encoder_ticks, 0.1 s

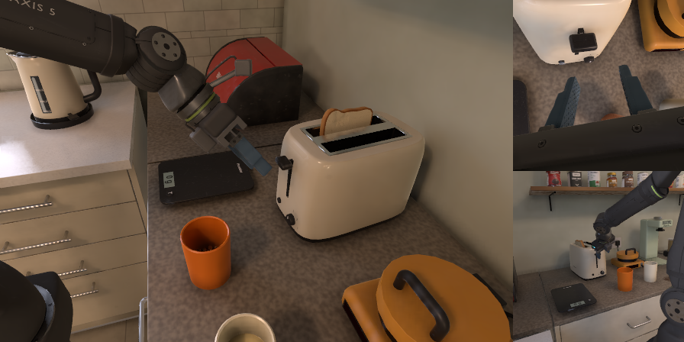R joints -17 4 112 -44 39 33, 488 47 172, 61 -26 -75, 9 -92 39, 51. Camera 368 -362 471, 23 77 -59, 96 -28 1
1849,2097,3318,1552,2488,2423,51

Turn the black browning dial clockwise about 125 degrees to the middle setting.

1806,2147,3341,1383,2534,2560,53
